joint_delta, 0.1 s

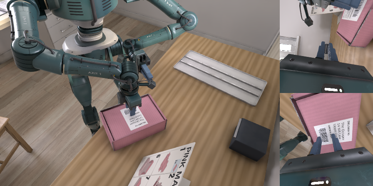R joints 83 9 -103 77 88 -75 -21, 473 6 99, -3 0 -100, 100 -1 -3, 33. L joints 51 42 -111 130 -45 -98 13, 401 132 163, 99 -1 -13, -13 1 -99, 12. Torso joints 456. Base. Camera 923 -175 744, -59 30 -75, 45 90 0

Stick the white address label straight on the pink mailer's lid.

R528560512580507480516514 L513534505534507510492527 B500500500
